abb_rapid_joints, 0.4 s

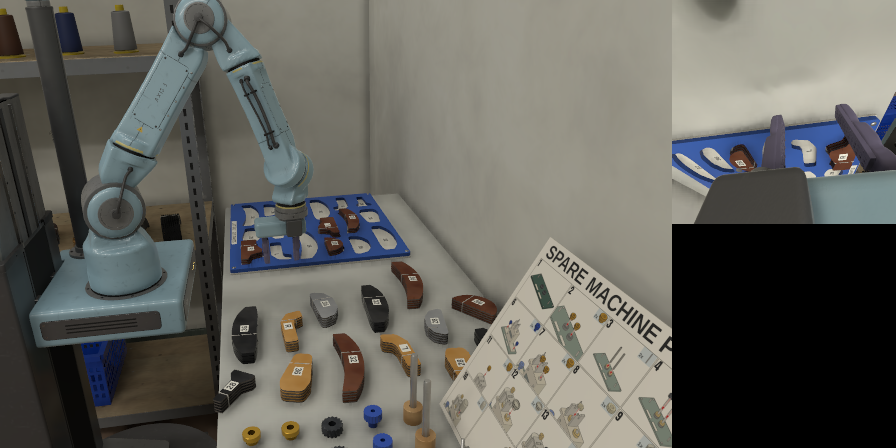R joints -16 28 -24 134 23 27 47, 418 -23 845, -1 1 -100, -100 -6 1, 51. Torso joints 469. Base. Camera 350 -1164 1367, 13 92 -37, 99 -15 -3
MoveAbsJ [-16.0,27.9,-24.1,133.8,22.5,27.2,46.6], vmax, fine, tool0;
g_MoveTo 51.5;
Set_torso [468.5];
Set_base [0.0,0.0,0.0];

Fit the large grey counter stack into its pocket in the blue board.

MoveAbsJ [-1.2,33.4,-23.6,121.3,16.5,35.2,33.5], vmax, fine, tool0;
g_MoveTo 50.9;
